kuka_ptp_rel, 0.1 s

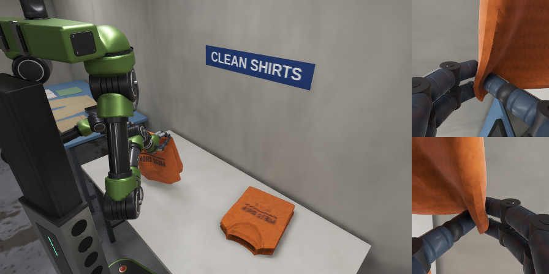R joints -35 -32 140 -20 -77 34, 419 -122 390, 97 0 -24, 24 0 97, 2, tips 0 -11 144, 12 8 146, -12 7 148. L joints -37 -31 139 -21 -79 36, 419 117 390, 97 0 -24, -24 0 -97, 2, tips 0 11 144, 12 -9 147, -12 -7 147. Torso joints 842. Base. Camera -425 -832 1017, 75 43 -50, 49 -87 -1

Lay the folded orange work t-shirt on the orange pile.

R: PTP_REL {A1 -0.02, A2 0.05, A3 -0.03, A4 -0.01, A5 -0.04, A6 0.01}
R: GRIP(0.0)
L: PTP_REL {A1 0.10, A2 0.00, A3 -0.01, A4 0.06, A5 0.04, A6 -0.08}
L: GRIP(0.0)
SET_base({forward -7.1, left -28.9, turn_left -0.31})
